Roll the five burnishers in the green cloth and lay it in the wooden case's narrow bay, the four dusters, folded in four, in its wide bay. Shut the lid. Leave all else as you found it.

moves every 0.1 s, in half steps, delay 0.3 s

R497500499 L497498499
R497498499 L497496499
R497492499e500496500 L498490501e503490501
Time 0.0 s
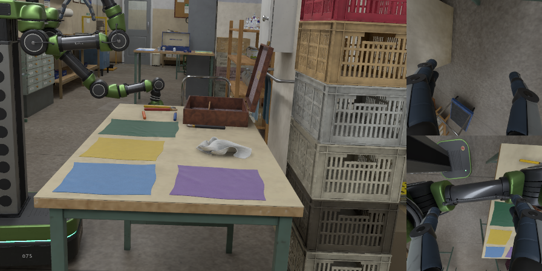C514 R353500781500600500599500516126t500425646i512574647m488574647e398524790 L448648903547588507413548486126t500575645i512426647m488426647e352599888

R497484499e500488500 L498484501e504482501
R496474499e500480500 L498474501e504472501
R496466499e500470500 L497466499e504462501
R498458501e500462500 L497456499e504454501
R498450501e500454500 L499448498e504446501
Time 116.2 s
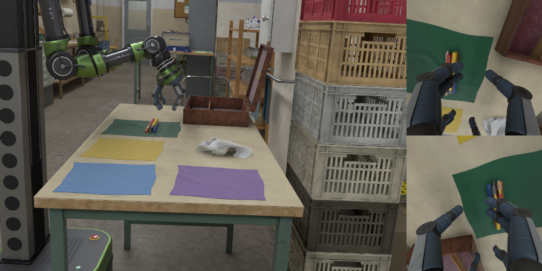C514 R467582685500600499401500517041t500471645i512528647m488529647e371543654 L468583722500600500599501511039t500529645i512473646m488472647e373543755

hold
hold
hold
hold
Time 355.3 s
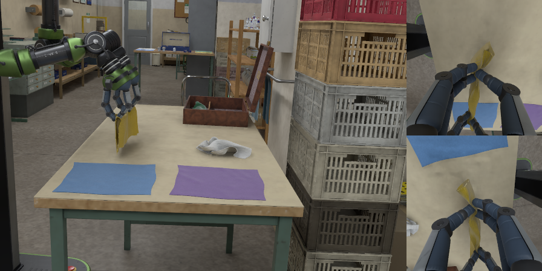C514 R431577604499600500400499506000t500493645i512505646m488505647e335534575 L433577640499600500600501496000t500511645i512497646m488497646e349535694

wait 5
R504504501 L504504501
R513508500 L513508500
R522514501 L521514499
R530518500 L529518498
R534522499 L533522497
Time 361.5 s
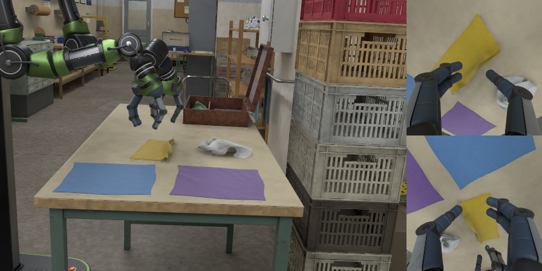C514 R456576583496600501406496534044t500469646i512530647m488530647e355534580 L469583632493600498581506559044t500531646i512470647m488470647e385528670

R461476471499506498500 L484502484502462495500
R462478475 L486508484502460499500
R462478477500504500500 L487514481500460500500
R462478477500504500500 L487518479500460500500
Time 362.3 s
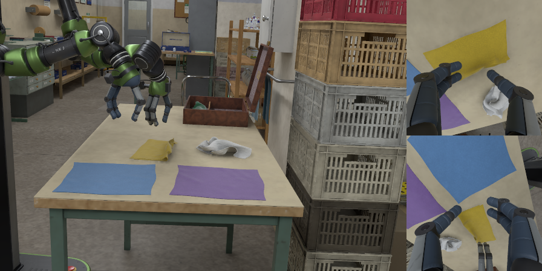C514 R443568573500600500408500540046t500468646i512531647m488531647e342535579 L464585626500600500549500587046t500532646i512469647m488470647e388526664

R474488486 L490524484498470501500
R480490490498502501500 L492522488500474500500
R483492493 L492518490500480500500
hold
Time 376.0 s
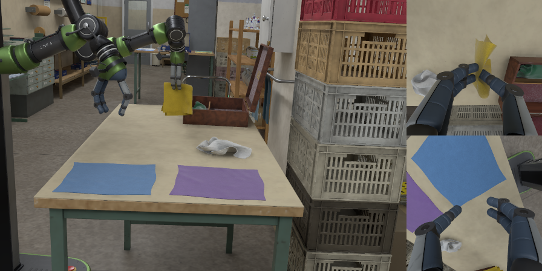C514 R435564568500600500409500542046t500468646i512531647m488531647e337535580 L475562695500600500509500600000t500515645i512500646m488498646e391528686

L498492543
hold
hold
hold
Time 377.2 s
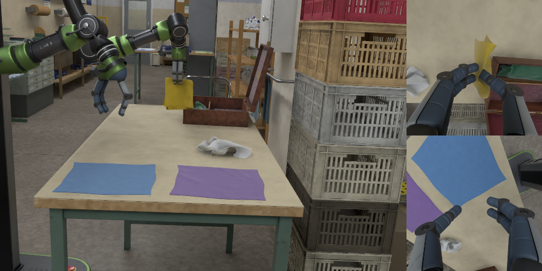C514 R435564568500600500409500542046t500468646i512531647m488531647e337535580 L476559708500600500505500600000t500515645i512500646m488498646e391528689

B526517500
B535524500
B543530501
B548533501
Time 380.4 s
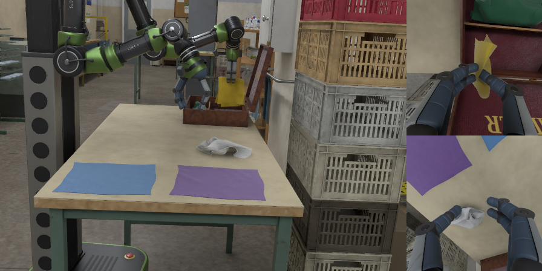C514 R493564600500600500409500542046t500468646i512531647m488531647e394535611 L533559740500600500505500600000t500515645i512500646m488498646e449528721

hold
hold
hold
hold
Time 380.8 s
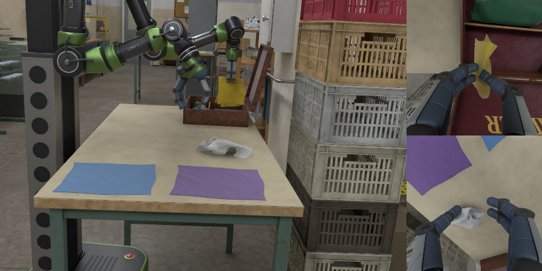C514 R493564600500600500409500542046t500468646i512531647m488531647e394535611 L533559740500600500505500600000t500515645i512500646m488498646e449528721

hold
hold
hold
hold
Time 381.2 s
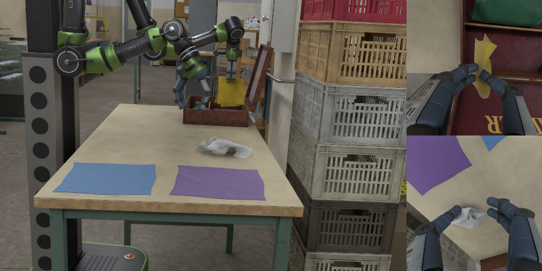C514 R493564600500600500409500542046t500468646i512531647m488531647e394535611 L533559740500600500505500600000t500515645i512500646m488498646e449528721

hold
L496500501
L498508511
L495520523
L495530535
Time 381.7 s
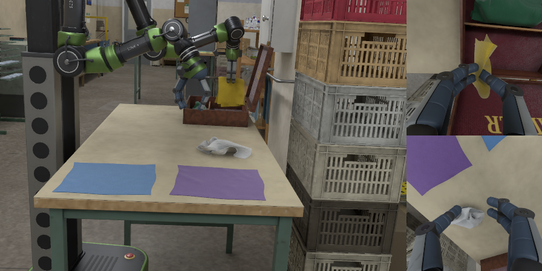C514 R493564600500600500409500542046t500468646i512531647m488531647e394535611 L533559740500600500505500600000t500515645i512500646m488498646e449528721

L495538546
L495544553
L496548556
L497548558
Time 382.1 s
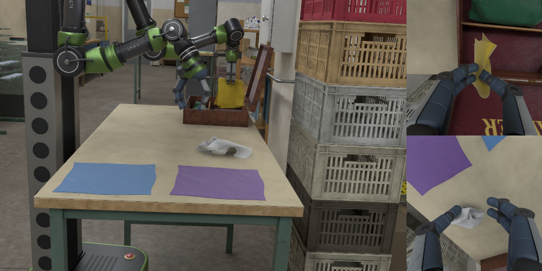C514 R493564600500600500409500542046t500468646i512531647m488531647e394535611 L532563744500600500505500600000t500515645i512500646m488498646e447528723

L497546558500498500500
L497542554
L496538550
L498532543
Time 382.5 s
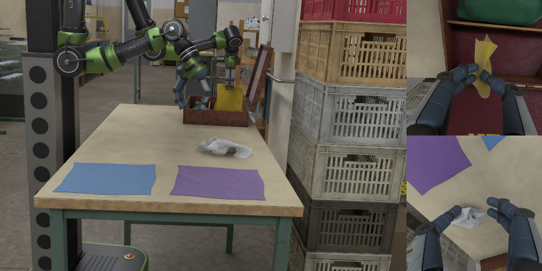C514 R493564600500600500409500542046t500468646i512531647m488531647e394535611 L532571753500600500505500600000t500515645i512500646m488498646e447529725

L497526539
L497522535
L499518534
L498518532
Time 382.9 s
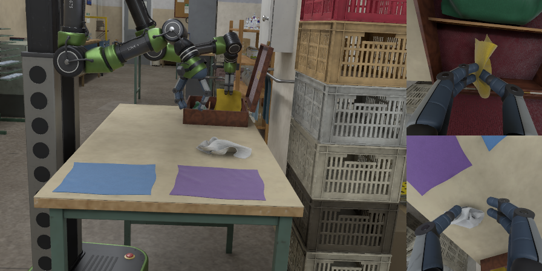C514 R493564600500600500409500542046t500468646i512531647m488531647e394535611 L532577761500600500504500600000t500515645i512500646m488498646e447528727

L500518532
L499520534497500499500
L500520536496500499500
L499522540489500499500
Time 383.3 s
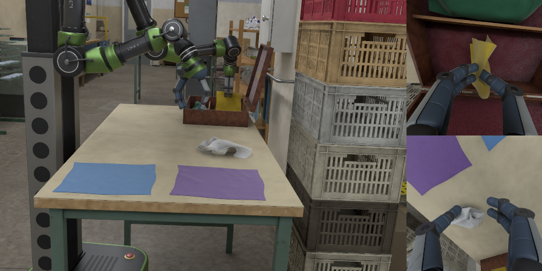C514 R493564600500600500409500542046t500468646i512531647m488531647e394535611 L532580766500600500504500600000t500515645i512500646m488498646e448528729

L500522542485500499500
L498524545483500500500
L498526545481500500500
L500526544481500500500
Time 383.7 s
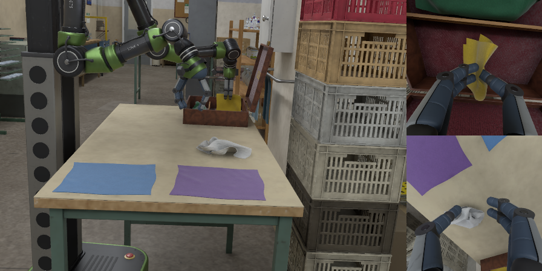C514 R493564600500600500409500542046t500468646i512531647m488531647e394535611 L533584772500600496504504600000t500515645i512499646m488497646e450527732

L498526545483500500500
L500526544483500500500
L498528543485500501500
L500528544485500501500
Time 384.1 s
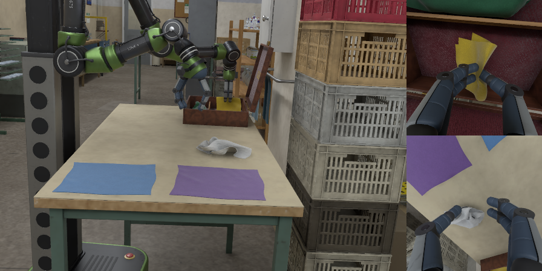C514 R493564600500600500409500542046t500468646i512531647m488531647e394535611 L533589779499599485504515599000t500515645i512499646m488497646e453524738

L498528543485500501500
L500526542485500499500
L500526544485500499500
L498526545485500499500
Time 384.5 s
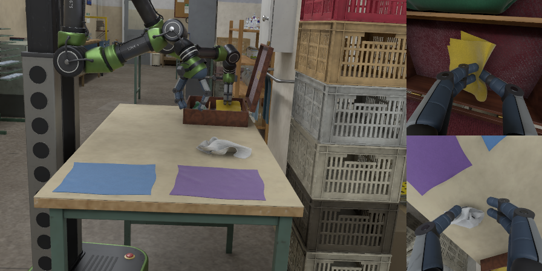C514 R493564600500600500409500542046t500468646i512531647m488531647e394535611 L533593786499597477504523597000t500515645i512499646m488497646e458520744

L500524542485500501500
L498522539487500500500
L498516530489500499500
hold
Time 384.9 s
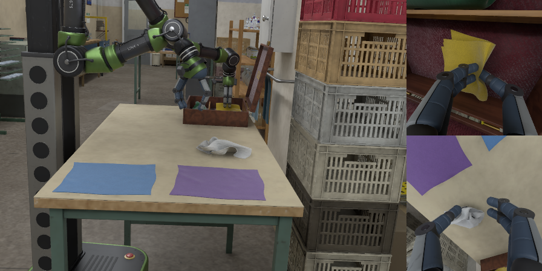C514 R493564600500600500409500542046t500468646i512531647m488531647e394535611 L534598793498595468504532595000t500515645i512499646m488497646e464513753

L496502508
hold
L497498499500500500500
hold
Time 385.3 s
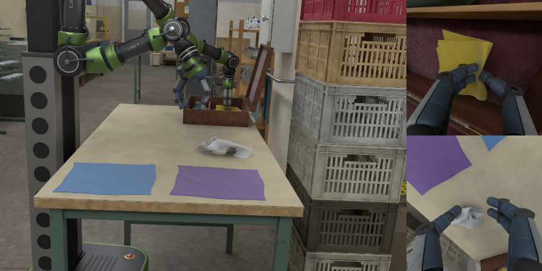C514 R493564600500600499409500542046t500468646i512531647m488531647e394535611 L534601798498593463504537593000t500515645i512499646m488497646e469506759

hold
hold
L497496499
hold
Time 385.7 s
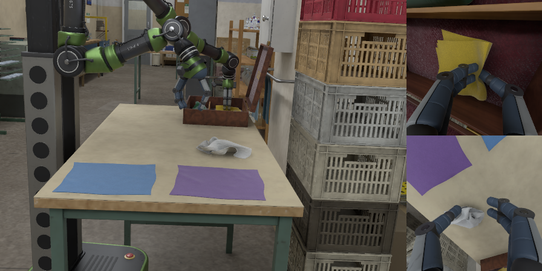C514 R493564600500600500409500542046t500468646i512531647m488531647e394535611 L534601798498593462504538593000t500515645i512499646m488497646e469506759

hold
L497496499t500491497i500504497m500504497
L497496503t500496500i500494500m500495500
L498494505t500501501i500487501m500488501
L498492507i500488501
L498492507t500508501i500485501m500487501
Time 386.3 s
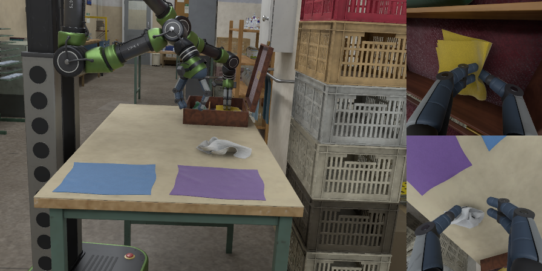C514 R493564600500600499409500542046t500468646i512531647m488531647e394535611 L534601798498593462504538593000t500514644i512497646m488496646e469505759

L498490507t500503500i500494500m500495500
L498484505504500501500t500507500i500492500m500493500
L497476503506500500500t500503500i500497500m500497500
L496468501513500500500t500507500i500494500m500493500
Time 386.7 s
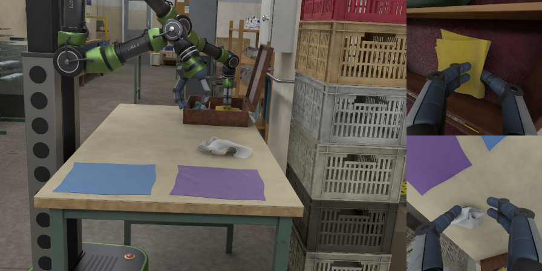C514 R493564600500600499409500542046t500468646i512531647m488531647e394535611 L534600800498593462504538593019t500518646i512483647m488483647e470504760

L496458501516500499500t500503500i500497500m500496500
L497452499521500499500t500506500i500494500m500493500
L497446499523500499500t500503500i500496500m500497500
L491440492523504499500t500505500i500495500m500495500
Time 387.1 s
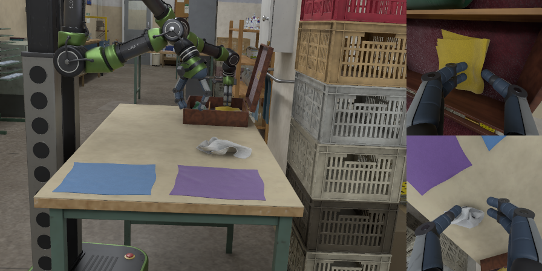C514 R493564600500600499409500542046t500468646i512531647m488531647e394535611 L534596801498595468504532595029t500524646i512478647m488478647e466510757

L483434487522510497500
L471426478522516497500t500504500i500496500m500496500
L462424471520518497500t500503500i500496500m500497500
L460428469518516498500m500497500
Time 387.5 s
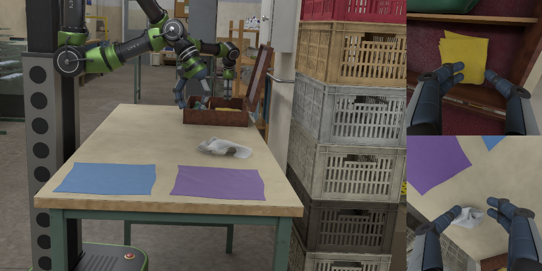C514 R493564600500600499409500542046t500468646i512531647m488531647e394535611 L533587801499598480507520598039t500529646i512473647m488473647e460517750

L463438472516514499500
L474458479510510499500t500501500
hold
hold
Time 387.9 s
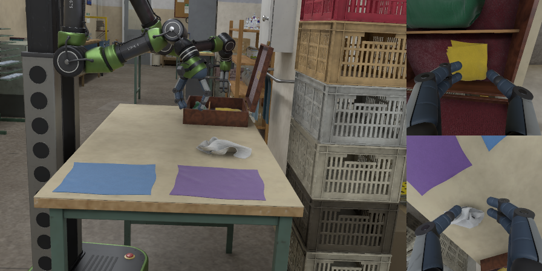C514 R493564600500600499409500542046t500468646i512531647m488531647e394535611 L528576797500600491516509598045t500531646i512469647m488469647e450524742

hold
hold
hold
L497494480502506499500
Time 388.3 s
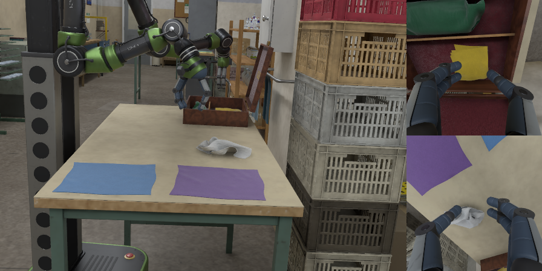C514 R493564600500600499409500542046t500468646i512531647m488531647e395535611 L526574796500600493518507598046t500532646i512469647m488469647e448526741

L497490459502512499500
L497486436502520499500
L496482421502524499500
L495482406502530499500
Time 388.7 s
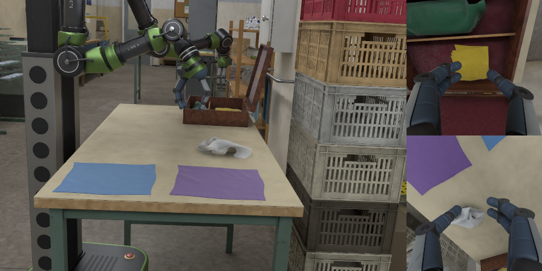C514 R493564600500600499409500542046t500468646i512531647m488531647e394535611 L526573793500600493521506598046t500532646i512469647m488469647e447527739

L494480396504532499500
L493480386504536499500
L491480381504538499500
L490480377504540499500
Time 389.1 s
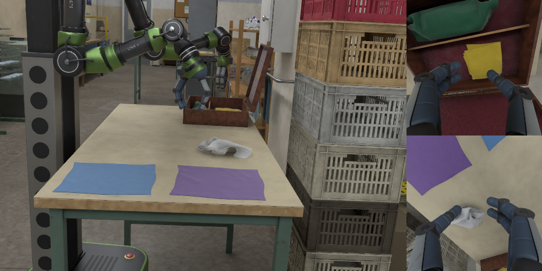C514 R493564600500600499409500542046t500468646i512531647m488531647e394535611 L526571780499600495535505593046t500532646i512469647m488469647e442530733

L489480375503540497500
L489480375501540497500
L488482377502540499500
L485484382502538499500
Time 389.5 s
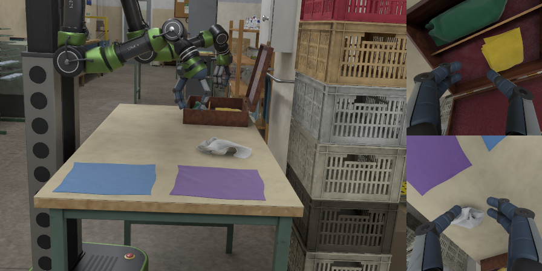C514 R493564600500600499409500542046t500468646i512531647m488531647e395535611 L524567760499600498555502584046t500532646i512469647m488469647e434532726

L485488387502538499500
R498498505 L484490391502536499500
R500498513500498500500 L481492395500536500500
R502498525500494500500 L479492395500538500500
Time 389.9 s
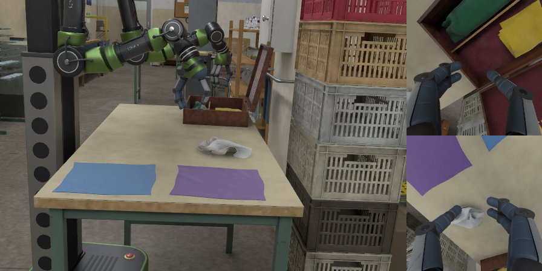C514 R493564600500600500409500542046t500468646i512531647m488531647e395535611 L522565741500600500571500570046t500532646i512469647m488469647e427534722

R506496536500492500500 L474494393498538501500
R508496548500488500500 L471494390497540499500
R509494558500486500500 L468494388497540499500
R510494566502484499500 L466494389498540501500
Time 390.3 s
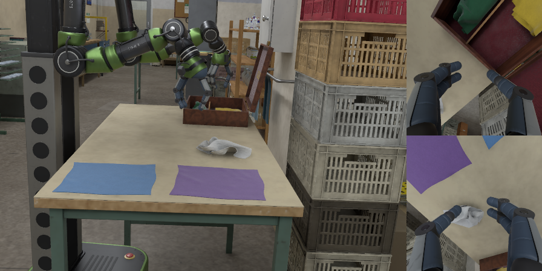C514 R493564603499600499408500540046t500468646i512531647m488531647e395535611 L519564724500600501584500554046t500532646i512469647m488469647e422534720

R512494572502484499500 L467494391500538500500
R513494576502484499500 L466494393500538500500
R513494580502482499500 L464494396498538501500
R513494580502482499500 L464496402498536501500
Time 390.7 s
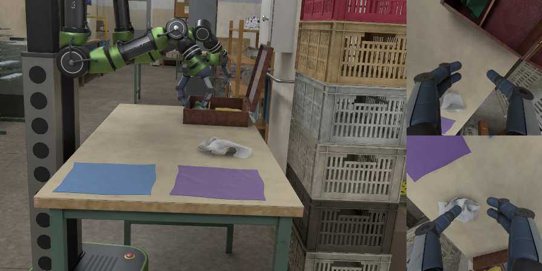C514 R495564613500600499405500533046t500468646i512531647m488531647e397535610 L514563706500600501594500534046t500532646i512469647m488469647e418535719

R512494578502482499500 L467496410498534501500
R512494572500484500500 L468496420498530501500
R510494566500486500500 L471496428498526501500
R509494558502488499500 L475498439498522501500
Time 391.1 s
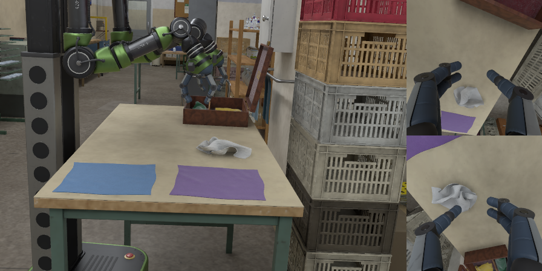C514 R498563626500600500403500523046t500468646i512531647m488531647e402535610 L509562690500600501599500514046t500532646i512469647m488469647e416535719

R506496549502490499500 L479498452500518500500
R505496532502492499500 L485498469
R501498516
hold
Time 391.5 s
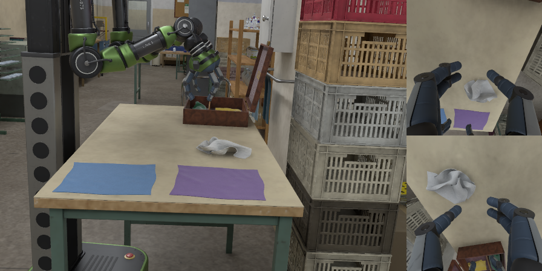C514 R500562636500600500401500516046t500468646i512531647m488531647e406535612 L505562680500600500600500501046t500532646i512469647m488469647e416535719

hold
hold
hold
B495497501
B487491502
